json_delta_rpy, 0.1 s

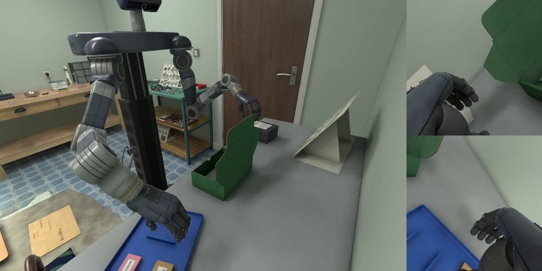R 589 -399 892, 0 1 -100, 81 58 1, 56, tips 15 11 125, 21 82 125, 4 82 125, -12 83 121, -27 85 109. L 499 207 959, 32 -12 -94, -87 34 -35, 47, tips 15 -16 124, 21 -78 125, 4 -78 126, -12 -78 121, -27 -80 109. Base. Camera 883 -583 1305, -58 68 -44, 77 63 -5

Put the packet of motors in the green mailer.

{"right": {"position": {"x": 7.5, "y": -18.7, "z": -2.7}, "rotation": {"roll": 0.1, "pitch": -0.1, "yaw": -4.0}}}
